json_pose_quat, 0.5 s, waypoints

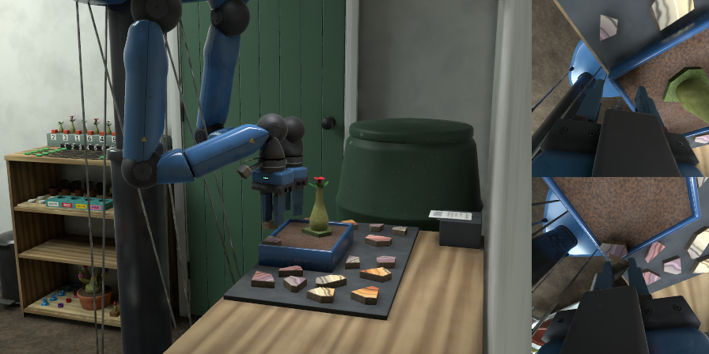R 307 -87 131, 1 -1 -100, 94 -35 1, 26. L 286 135 100, 0 -1 -100, 74 -67 0, 52. Base. Camera 782 -1490 546, -32 92 -20, 94 33 -1
{"right": {"position": [0.307, -0.087, 0.131], "rotation": [0.006, 0.820, 0.572, -0.001], "gripper": 0.026}, "left": {"position": [0.286, 0.135, 0.100], "rotation": [0.003, 0.913, 0.407, -0.003], "gripper": 0.052}, "base": [0.000, 0.000, 0.000]}

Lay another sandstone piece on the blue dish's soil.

{"right": {"position": [0.296, -0.027, 0.106], "rotation": [0.001, 0.710, 0.704, 0.001], "gripper": 0.000}, "left": {"position": [0.305, 0.277, 0.076], "rotation": [0.002, 0.985, 0.172, 0.001]}}
